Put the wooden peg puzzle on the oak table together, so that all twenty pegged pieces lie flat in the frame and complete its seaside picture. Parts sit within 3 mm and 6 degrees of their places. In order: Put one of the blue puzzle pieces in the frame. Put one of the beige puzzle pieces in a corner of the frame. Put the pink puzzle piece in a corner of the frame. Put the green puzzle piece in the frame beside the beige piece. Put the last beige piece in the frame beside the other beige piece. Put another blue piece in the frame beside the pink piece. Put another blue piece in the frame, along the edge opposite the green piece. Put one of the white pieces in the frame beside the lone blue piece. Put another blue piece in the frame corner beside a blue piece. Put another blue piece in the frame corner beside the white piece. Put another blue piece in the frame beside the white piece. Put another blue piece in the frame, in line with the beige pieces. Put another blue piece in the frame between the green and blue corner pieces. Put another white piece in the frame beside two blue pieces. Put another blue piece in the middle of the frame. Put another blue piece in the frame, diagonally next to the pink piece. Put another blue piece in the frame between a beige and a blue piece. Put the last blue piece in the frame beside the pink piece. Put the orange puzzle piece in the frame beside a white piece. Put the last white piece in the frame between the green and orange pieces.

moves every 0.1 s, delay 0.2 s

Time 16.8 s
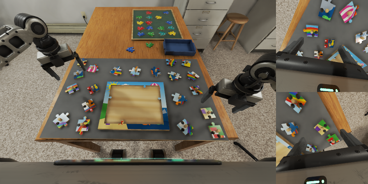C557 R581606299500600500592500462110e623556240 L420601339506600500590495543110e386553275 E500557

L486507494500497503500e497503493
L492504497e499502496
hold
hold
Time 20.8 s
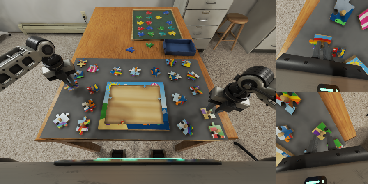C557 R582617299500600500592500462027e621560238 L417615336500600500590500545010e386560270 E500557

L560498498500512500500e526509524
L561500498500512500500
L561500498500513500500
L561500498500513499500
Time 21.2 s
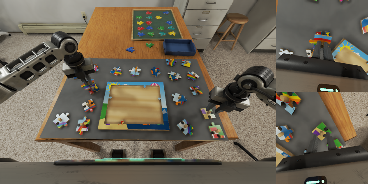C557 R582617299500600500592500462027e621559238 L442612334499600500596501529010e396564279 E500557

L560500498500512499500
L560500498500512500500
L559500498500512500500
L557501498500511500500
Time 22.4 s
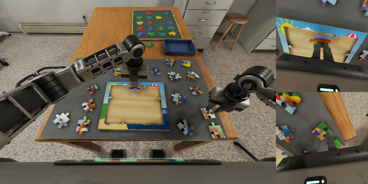C557 R582617299500600500592500462027e621560238 L496614332500600501600500491010e434568296 E500557

R500503500 L500505500
R500507500 L500510500
R500510500 L501512500
R500510500 L500511500
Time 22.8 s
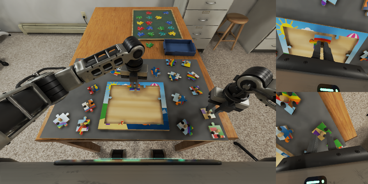C557 R582618299500600500592500462027e621560238 L496616332500600501600500491010e434568296 E500557

R500509500 L500510500
R500508500 L500508500
R500506500 L500506500
R500503500 L500504500
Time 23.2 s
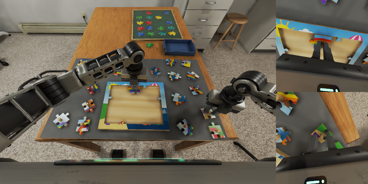C557 R581622299500600500592500462027e620561238 L496620332500600500600500491010e434570295 E500557

R500501500
hold
hold
R500500500500500500473 L500501500500500500516
hold
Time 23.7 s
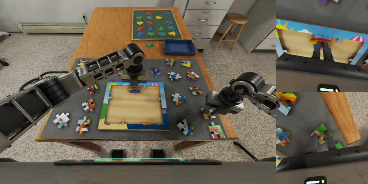C557 R582623299500600500592500462027e620562238 L496622332500600500600500491010e434570295 E500557

hold
hold
hold
hold
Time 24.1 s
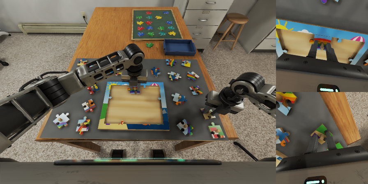C557 R582624299500600500592500462022e620562238 L496622332500600500600500491026e434570295 E500557

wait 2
R500496500 L500495500
R500489500e501498500 L500487500
R496482500500498500500e501498502 L498483501
R488479499500496500500 L493486504
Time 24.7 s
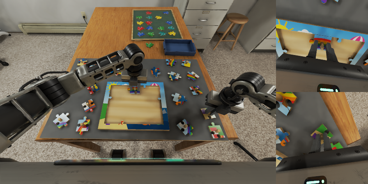C557 R581623299500600500592500462010e620562238 L496621332500600500600500491026e434570295 E500557

R475481499500491500500 L485490509
R459485498500485500500 L476494515
R446490497500481500500 L469497519501500500500
R440494497500479500500e475522540 L465499521502500500500
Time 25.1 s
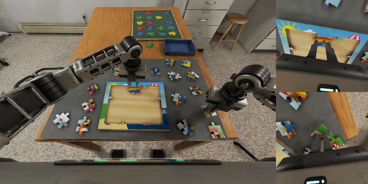C557 R576615299500600500595500468010e619562241 L493615334500600501600500491026e432568296 E500557

R438497496499477500500e476511548 L464500522
R438499496499477501500e474503552 L464500522501500500500
R437500496500477501500e469498553 L463500522501500500500
R437500496500478501500e464493554 L463500522501500500500
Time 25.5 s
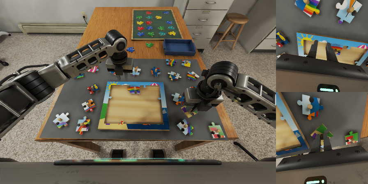C557 R551612297501600500600499499010e609571257 L478614343500600502600500491026e423565296 E500557

R438500496500478500500e457492552 L464500522502500500500
R439501496499477500500e451492546 L464500522
R438500496499477501500e447490541 L464500522
R438500496500478501500e444490533 L464500522501500500500
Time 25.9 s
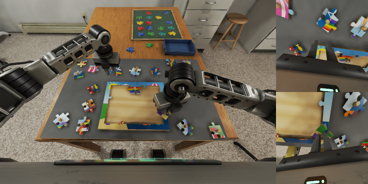C557 R524612296500600500595499532010e593569281 L463614352500600504600500491026e417562295 E500557

R438500496500478501500 L464500522502500500500
R438499496500477501500 L464499522
R439500497500478501500 L465501521501500500500
R442501497500479500500e443495503 L467501520502500500500
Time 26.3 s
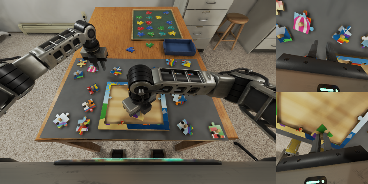C557 R497612295501600500579500562010e569566296 L447614362500600506600500491026e413559295 E500557

R453501497500483500500e454496499 L473502516
R468502497500488501500 L482503511
R483503499500494501500 L491505507
R493504500500498501500 L497506503
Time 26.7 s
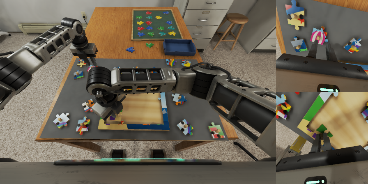C557 R474612294501600500556500583010e545563298 L433615371501600507600500491026e414555297 E500557

L499504500
R501502500 L500502499
L500501500
hold
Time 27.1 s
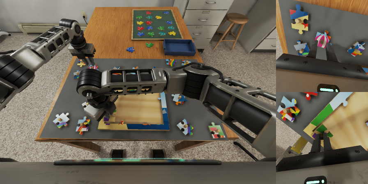C557 R469613293500600500551500586010e541563298 L431617372501600508600500491026e415555298 E500557

hold
R500505501 L500503500
R500510501 L500507500
R500512501 L500510500
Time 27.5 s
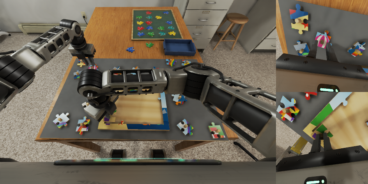C557 R469614293500600500551500586010e541563298 L431617372500600508600500491026e415555298 E500557

R499512501 L501510500
R500510500 L500509500
R500508500 L500507500
R500506500 L500505500
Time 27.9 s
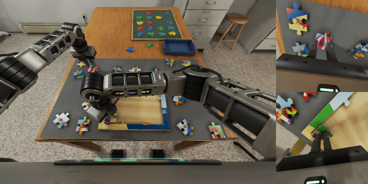C557 R469618294500600500552500586010e541564297 L431621372500600508600500491026e417556298 E500557

R500504500 L500504500
hold
hold
hold
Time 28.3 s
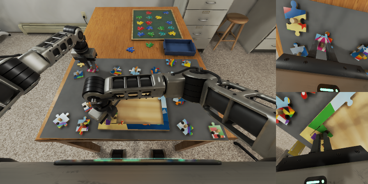C557 R469621294500600499552500586010e541565296 L431623372500600508600500491026e418557298 E500557

L500500500500500500474
R500500499500500500516 L500499500
L500492500
R500499499 L501485500500501500500
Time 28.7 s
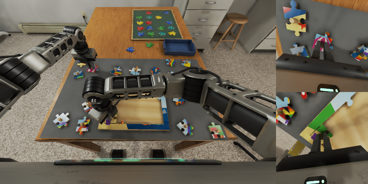C557 R469621294500600500551500586010e541565296 L431623372500600508600500491011e418557298 E500557

R500492500 L505480498500505500500
R501486500 L511480495500510500500
R507485499500503500500 L522483491500520500500
R515488498500506500500e515502502 L532488486500529500500e494498498
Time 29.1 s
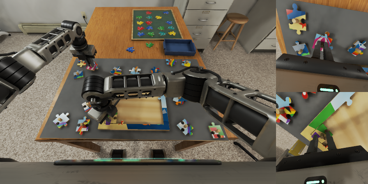C557 R469619294500600500551500586026e541565296 L432617372501600508599500485010e416556298 E500557

R530493497500511500500e529506500 L538493483499535500500
R544497494500515500500e542508499 L541496482499537500500
R553499493500518500500e551508496 L542499482499538499500
R556500493500519500500e554507491 L542500482500538499500
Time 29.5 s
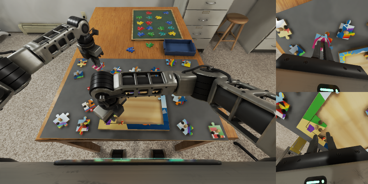C557 R478615292500600500562500579026e548565297 L446612366504600507583501444010e413555297 E500557

R556500493500520500500e556504487 L541500482500538500500
R557500493499520499500e556501483 L541500482500538500500
R557501493499520499500e556498478 L541499482500538500500
R556500493500520499500e556494474 L541500482500537500500
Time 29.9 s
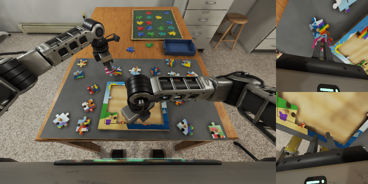C557 R502614289499600500581501558026e571568294 L464612357507600503540500408010e416557298 E500557

R556500492500520500500e556489469 L541500482500537500500
R557500492500519500500e555485463 L540500482500538500500
R557501493500519499500 L540500482500538500500
R557501493500520499500 L541500482500538500500
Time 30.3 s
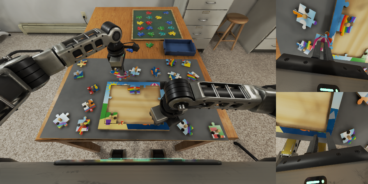C557 R527614285499600500595501531026e596565282 L482612349507600499484500401010e424557300 E500557

R557500493500520500500 L540500482499538500500
R557500493500520500500 L540500482500537500500
R557500493499520499500 L540500483500537499500
R557500493499519499500 L540500483500538499500
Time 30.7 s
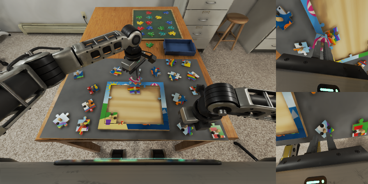C557 R548614283499600500600501506026e618554262 L497612342506600495438500421010e435556303 E500557

R555501494500519500500 L538500483500536500500
R550502494500517500500 L534501485500533500500
R537502495500512500500 L525502489500524500500
R522503497500508499500 L516502494500515499500
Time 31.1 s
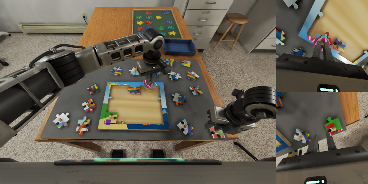C557 R572615279500600500597500477026e628534241 L514612335503600493406500465010e450555304 E500557

R510505499500504499500 L507504497500507499500
R503506500 L502505499
hold
hold
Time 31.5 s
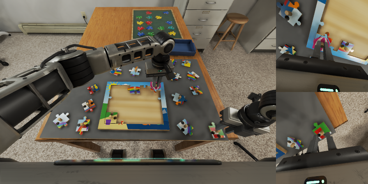C557 R584616278500600500593500464026e629526234 L522613331501600492400500491010e457554303 E500557

hold
R500504500 L499505500
R500507500 L499510500
R500509500 L500512500
R500510500 L501511500
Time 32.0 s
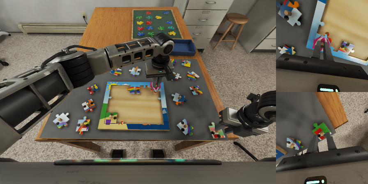C557 R584618278500600500593500464026e629527234 L522615331501600492400501491010e457555302 E500557

R500510500 L500509500
R500508500 L500507500
R500505500 L500505500
R500503500 L500504500
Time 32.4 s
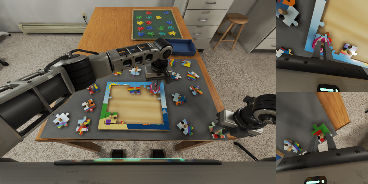C557 R583622278500600500593500464026e629529236 L522619331501600492400500490010e458557301 E500557

R500502500
L500501500
hold
hold
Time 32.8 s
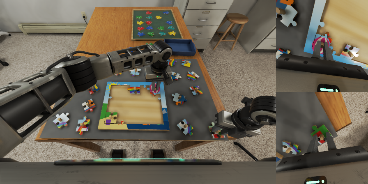C557 R584623278500600500593500464026e629530237 L522621331501600492400501490010e458557301 E500557

R500500500500500500474 L500500500500500500516
hold
hold
hold
R500496500 L500495500
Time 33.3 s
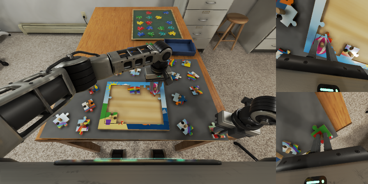C557 R584623278500600500593500464011e629530237 L522621331501600492400501490026e458557301 E500557

R500488500 L500488500
R496482501500503500500 L496484502500497500500
R491480502500508500500 L491486504499493500500e489492505
R479482505500516500500 L481490509498485500500
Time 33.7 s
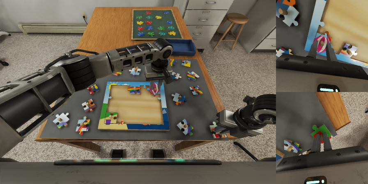C557 R583620278500600500593500463010e629529236 L522618331501600492401501490026e458557301 E500557

R466485509500527500500 L468495515497475500500
R456490511500535500500 L458498519497467499500
R451494512500540500500 L454500521497464498500
R449497512500542500500e480543548 L453500522497463497500
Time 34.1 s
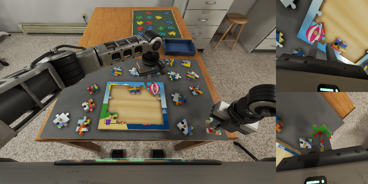C557 R572613281500600500578500437010e628532239 L511614336504599490407500462026e450555303 E500557

R448499512500542500500 L452500523497462497500
R449500513500541500500 L452500523497462497500
R449501513500542501500 L453500524498462497500
R448501512501542501500 L453500524498462496500e468499491
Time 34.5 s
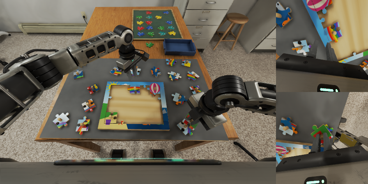C557 R550612286500600500528500404010e620550259 L491614346514599491442501418026e433557302 E500557

R448500512501542500500 L452500524499462496500
R448500512500542500500e449524531 L451499525500462496500
R448500512500542501500e451507535 L452500525500462496500
R449500512500542501500e453496536 L451500525501462496500
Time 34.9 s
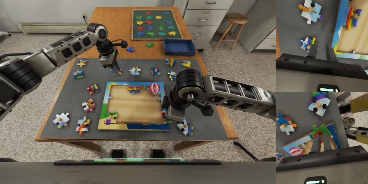C557 R528612292500600500467500406010e601567275 L470614357523597499496500400026e419558298 E500557

R449500512500542500500e453493532 L451500526502462497500
R449499512500542500500e450496524 L450499526502462497500
R449499512500542501500e450497518 L450500525502463497500
R449500512501541501500e450501510 L449500525503462497500
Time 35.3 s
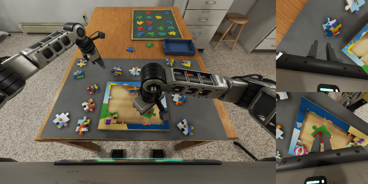C557 R506612297500600500418500443010e580568290 L449614368525596515551500414026e409558294 E500557

R449500513501541500500 L449500525504462497500
R450500512500541500500 L449500525504463498500
R453501511500539501500 L452501523504465499500
R462502509501532501500e463495500 L462501519503471500500
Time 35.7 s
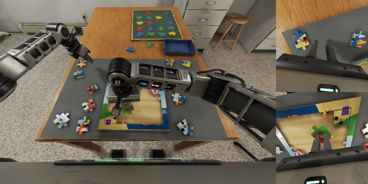C557 R484612303500600500400500501010e558568296 L427614379516594531589500455026e405557291 E500557

R474502507501522501500e476491502 L474503513502481500500
R486503504500512501500 L486503507502490500500
R495504501 L495504503501496501500
R499504500500501500500 L499505500500499501500
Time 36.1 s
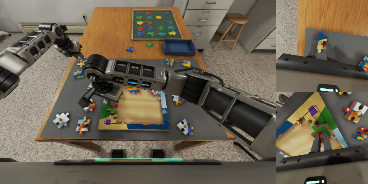C557 R470613306500600500409500541010e541567295 L412615386504592538599500490026e407555294 E500557

hold
hold
hold
R501505500 L500503500
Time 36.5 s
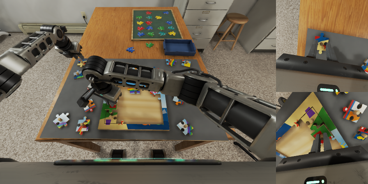C557 R469614307500600500410500543010e540567295 L412616387503592539600500492026e408556294 E500557

R501510500500499500500 L500507500
R501512500 L501510500
R500511500 L500510500
R500510500 L500509500
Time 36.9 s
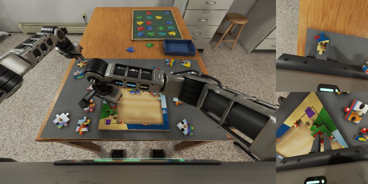C557 R469617307500600500409500542010e540568294 L412618387503592539600501492026e409556294 E500557

R500508500 L500507500
R500505500 L500505500
R500504500 L500504500
hold
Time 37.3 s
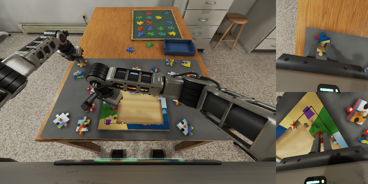C557 R469621307500600500409500542010e540569293 L412622387503592539600500492026e410557294 E500557

hold
hold
L500500500500500499474
R499500500500501500516 L500498500
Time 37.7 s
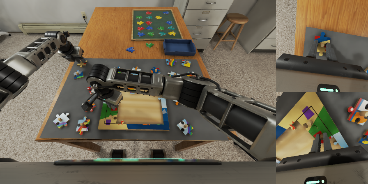C557 R469622307500600500409500542010e540570293 L412623387503592539600500492026e411557295 E500557

L500492500500500500500
R500498500 L501485500
R500492500 L504481495500503500500
R501486500 L510480488500506500500
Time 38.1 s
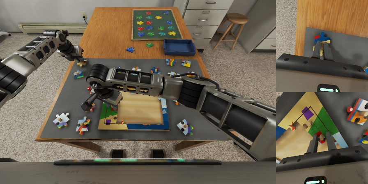C557 R469622307500600500410500543026e540570293 L412620387503592539600500492010e410557294 E500557

R507485501 L519483476500512500500
R517488504 L528488465500518500500e469502474
R532493508 L533493458499521500500
R546497511 L536497455499522500500
